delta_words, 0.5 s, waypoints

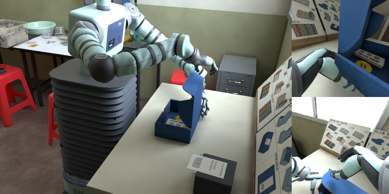R 245 437 1055, 15 82 56, 97 -2 -23, 40, tips 13 13 104, 18 65 105, 3 66 105. L 229 650 1103, -54 67 -51, -69 1 73, 81, tips 12 10 103, 18 -89 104, 3 -90 105. Base. Camera 1462, 1 47 88, 100 -2 0

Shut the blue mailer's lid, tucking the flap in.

R left 21 down 20 away 8 tipaway 0 open 1t500499500i500501500m500500500 L right 0t500500500i500500500m500500500 B500500500
